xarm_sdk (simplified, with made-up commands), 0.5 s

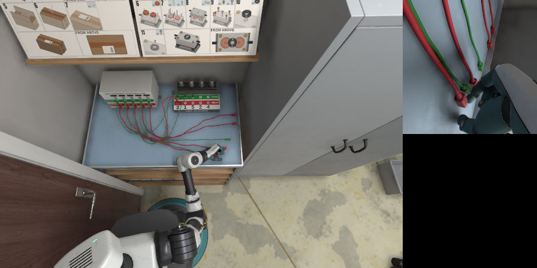R 380 -430 912, -35 -65 -67, 88 -48 0, 10, tips 15 29 124, 15 65 125, 6 43 74, -10 40 66, -22 39 60. Base. Camera 99 -282 2094, 34 -5 -94, -19 -98 -1
arm.set_servo_cartesian([380.2, -430.4, 912.0, -179.9, 47.9, 61.7])
arm.set_gripper_position(90)
arm.move_thumb(14.7, 28.9, 123.7)
arm.move_index(15.1, 64.7, 125.0)
arm.move_middle(6.2, 43.5, 74.4)
arm.move_ring(-10.2, 40.3, 65.8)
arm.move_little(-21.7, 38.8, 59.6)
base.move(0.0, 0.0, 0.0)

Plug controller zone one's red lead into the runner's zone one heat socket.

arm.set_servo_cartesian([391.8, -398.8, 911.5, -179.7, 47.8, 61.9])
arm.set_gripper_position(0)
arm.move_thumb(16.0, 39.0, 122.4)
arm.move_index(17.2, 55.1, 123.0)
arm.move_middle(6.2, 43.5, 71.4)
arm.move_ring(-10.2, 40.3, 62.8)
arm.move_little(-20.5, 40.0, 56.2)
base.move(0.0, 0.1, 0.0)
